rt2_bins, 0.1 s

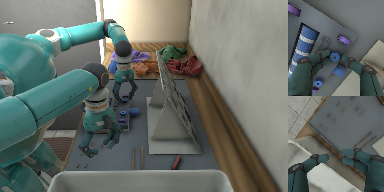R 379 -281 134, 0 0 -100, 69 73 0, 29, tips 0 -24 130, 12 22 130, -12 22 131. L 422 146 66, 0 -1 -100, 90 44 -1, 30, tips 0 24 145, 12 -24 147, -12 -23 147. Base. Camera 490 -807 606, 2 87 -49, 100 -2 0

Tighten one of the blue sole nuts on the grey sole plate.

0 128 128 128 128 128 128 196 128 128 128 128 128 128 128 128 128 128 128 127 128 128 173 194 128 128 128 128 128 128 128 128 128 128 128 128
